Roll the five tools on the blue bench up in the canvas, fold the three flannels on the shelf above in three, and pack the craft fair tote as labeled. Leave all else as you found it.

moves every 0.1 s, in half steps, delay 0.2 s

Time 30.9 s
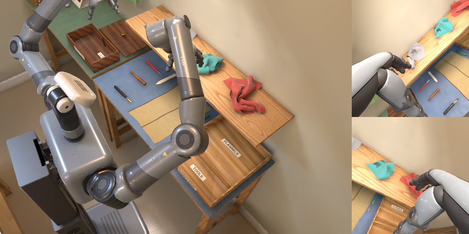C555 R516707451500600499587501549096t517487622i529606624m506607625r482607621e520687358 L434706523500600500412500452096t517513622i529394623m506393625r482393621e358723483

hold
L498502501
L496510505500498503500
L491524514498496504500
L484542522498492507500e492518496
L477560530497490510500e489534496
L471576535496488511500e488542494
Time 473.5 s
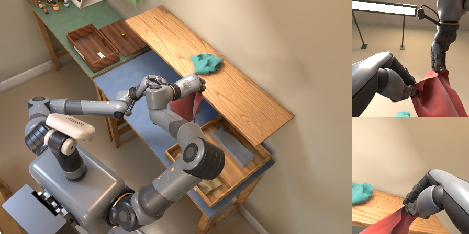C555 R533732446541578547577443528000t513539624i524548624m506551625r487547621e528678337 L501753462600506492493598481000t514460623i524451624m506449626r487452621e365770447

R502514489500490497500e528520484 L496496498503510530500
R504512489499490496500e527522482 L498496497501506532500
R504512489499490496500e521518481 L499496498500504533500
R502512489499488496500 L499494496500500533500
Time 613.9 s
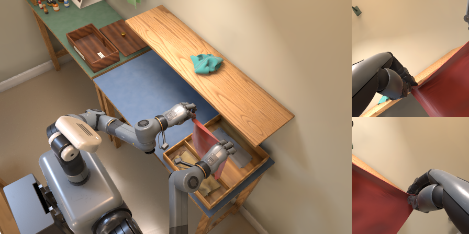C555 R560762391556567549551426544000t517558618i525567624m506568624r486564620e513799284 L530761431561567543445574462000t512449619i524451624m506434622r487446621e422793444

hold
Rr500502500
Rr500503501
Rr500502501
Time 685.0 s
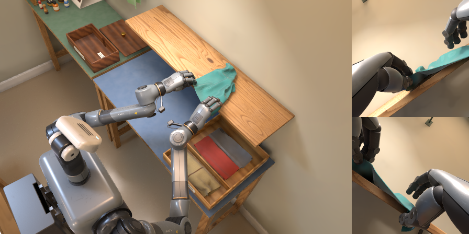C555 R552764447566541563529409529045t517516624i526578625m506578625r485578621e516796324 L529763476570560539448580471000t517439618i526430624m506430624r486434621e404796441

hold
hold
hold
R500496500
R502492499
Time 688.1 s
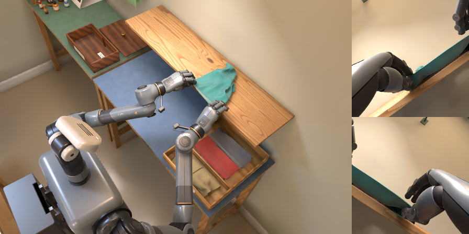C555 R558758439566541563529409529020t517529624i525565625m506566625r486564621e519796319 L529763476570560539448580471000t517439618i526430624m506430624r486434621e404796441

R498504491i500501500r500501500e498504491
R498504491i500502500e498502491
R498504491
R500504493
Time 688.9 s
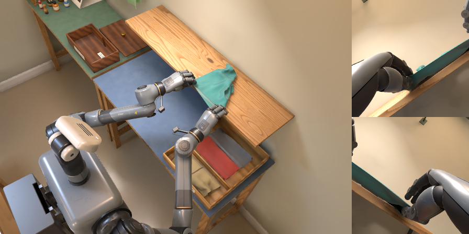C555 R557760436565541563530409529016t517530624i525563625m506563625r486563621e518797315 L529763476570560539448580471000t517439618i526430624m506430624r486434621e404796441

R499500498
hold
R498500497
R495500496
R495500496
R498500497
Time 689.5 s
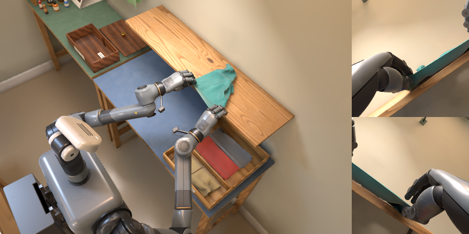C555 R557760435566541563529409529016t517530624i525563625m506563625r486563621e518797315 L529763476570560539448580471000t517439618i526430624m506430624r486434621e404796441

R498500497
hold
hold
hold
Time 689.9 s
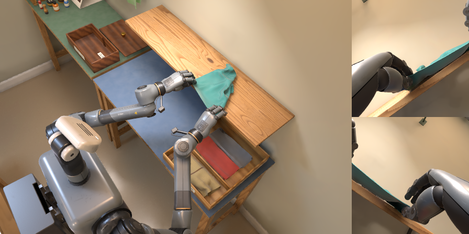C555 R556760435566541563529409529016t517530624i525563625m506563625r486563621e518797315 L529763476570560539448580471000t517439618i526430624m506430624r486434621e404796441

R500502500t500505500i500495500m500494500r500495500
hold
Rt500505500i499494500m500494500r500495500
Rt500505500i499494500m500494500r500495500
Rt500505500i499494500m500494500r500495500
Rt500505500i499494500m500494500r500495500
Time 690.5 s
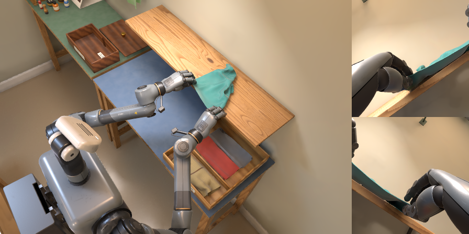C555 R556761435566541563529409529005t517535624i524557625m506557625r486558621e518798315 L529763476570560539448580471000t517439618i526430624m506430624r486434621e404796441

Rt500505500i499493499m500494499r500495500
Rt500506499m500494499r500495500
Rt500505499i500496499m500497499r500494500
Rt501516494i499490496m500494497
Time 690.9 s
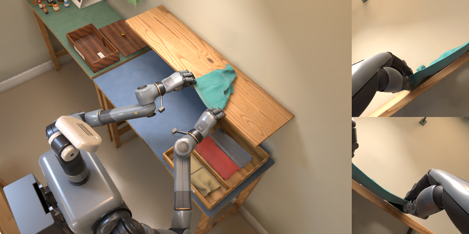C555 R556761435566541563529409529000t517538624i524553626m506552626r487553621e518798315 L529763476570560539448580471000t517439618i526430624m506430624r486434621e404796441

Rt503528489i499483493m500491495
Rt505536482i498478489m500488493
R499502498i498479490
hold
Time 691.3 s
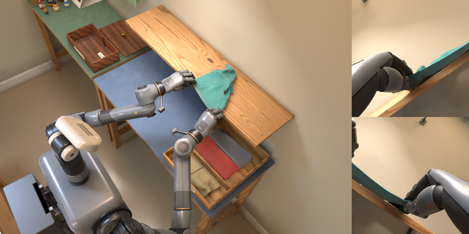C555 R556761435566541563529409529000t517540624i524551625m506551626r487547621e518798315 L529763476570560539448580471000t517439618i526430624m506430624r486434621e404796441

R499504498t505533483
R499504498
R499504498
R499502498
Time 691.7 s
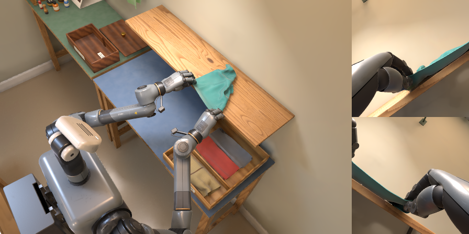C555 R556761434566541563529409529000t517540624i524551625m506550625r487547621e518798314 L529763476570560539448580471000t517439618i526430624m506430624r486434621e404796441

hold
hold
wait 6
R500490500501502502500 L499492498
R503478500500502503500 L499482496500498497500
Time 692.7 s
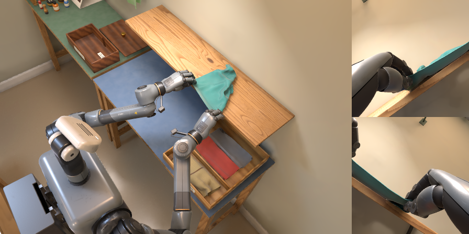C555 R556762434566541563529409529000t517540624i524551625m506550625r487547621e517798314 L529763476570560539448580471000t517439618i526430624m506430624r486434621e404796441

R506466501496502505500 L498470494502496496500
R506456501494502505500 L497462492502494496500
R507450502494504505500e519478525 L495458494502494496500
R507448502495504506500e522476529 L495456494502494496500
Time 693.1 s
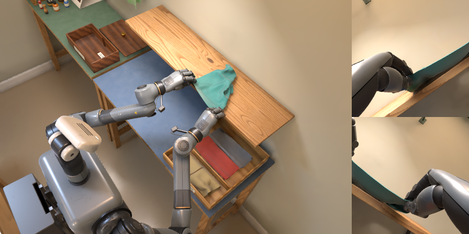C555 R557756434565544562532410530000t517540624i524551625m506550625r487547621e519796317 L529758476570558541450581470000t517439618i526430624m506430624r486434621e406795442

R508448501495504506500 L495456494502494496500
R508444501495504506500 L497454492504494495500
R506444498495502506500 L497452490505494496500
R504448495495502506500 L496454488503494498500
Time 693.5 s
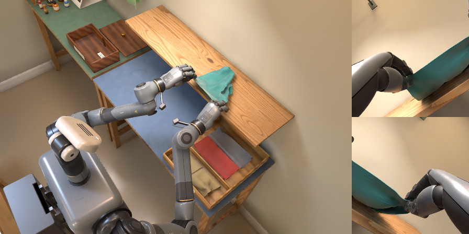C555 R558747435565549558536413533000t517540624i524551625m506550625r487547621e522792322 L528750475570556544453583469000t517439618i526430624m506430624r486434621e409795443

R502446489496502505500 L497452482500496500500
R498444481497502502500e516472515 L496450478e523474523
R499444476497502502500e520472510 L495446474500500503500e525470526
R498446471498502504500 L494444472498500504500e531470524
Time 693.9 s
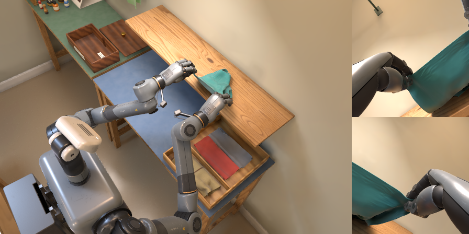C555 R559734433563554556541416535000t517541624i524551625m506550625r487547621e526785329 L527739471569554548456584469000t517439618i526430624m506430624r486434621e415791447

R495444471498500504500 L497444472e535468523
R497444472497500502500 L497446472497500502500
R497446472495500504500 L495446471498500504500
R497448470 L495448471498500504500
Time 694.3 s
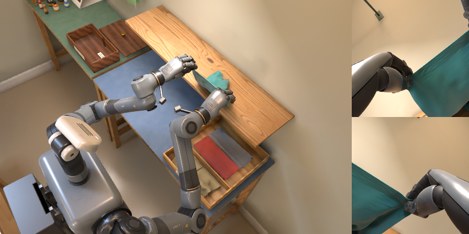C555 R559724428562556554543417537000t517541624i524551625m506550625r487547621e529781331 L526728466568556548454583468000t517439618i526430624m506430624r486434621e421786451

R499458466498500504500 L498458464496500505500
R500472460496500505500 L499472458496500505500
R502486456495500506500 L501486454496500505500
R504498452495502506500 L502496453496500505500
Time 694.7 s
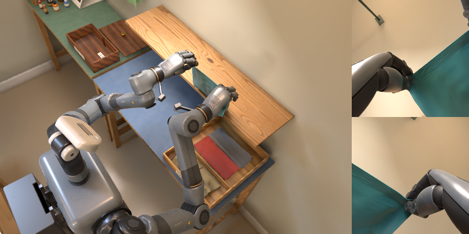C555 R558713421561560553545420539000t517541624i524551625m506550625r487547621e532775333 L525717459566560546451580466000t517439618i526430624m506430624r486434621e432777454

R504504452495502506500 L502502453495500506500
R503506455494500505500 L502506453495500506500
R505512456494500505500 L503510455496500505500e525488496
R504522459496500505500 L503520458496500505500
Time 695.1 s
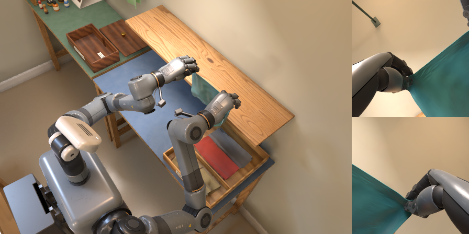C555 R558712412558564550548423541000t517541624i524551625m506550625r487547621e532776331 L526717450564563544448578464000t517439618i526430624m506430624r486434621e437775454

R502536466498500504500e495528464 L502536466
R502550473 L501550474498500504500
R503560480 L501560479
R502566483 L501566482
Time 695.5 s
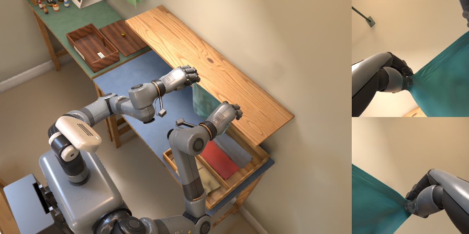C555 R559717403556567549551426544000t517541624i524551625m506550625r487547621e532780325 L526721441561566543446575462000t517439618i526430624m506430624r486434621e440775452

R500566483 L501568484
R501568482 L501568482e460530490
R501570482 L503568480e460528490
R501574482498500501500 L503572480e460528487
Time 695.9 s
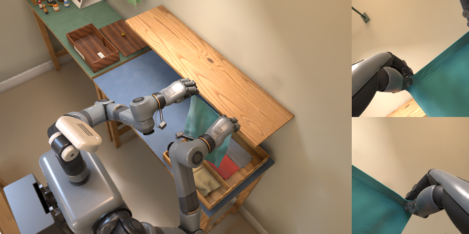C555 R560731399556567549551426544000t517541624i524551625m506550625r487547621e526791314 L527735437560567543445574461000t517439618i526430624m506430624r486434621e434783450

R503570480 L501570482e462528486
R502566483 L501566482e466526488
R501558484 L501558484e472520489
R500548487 L502548489e477516490
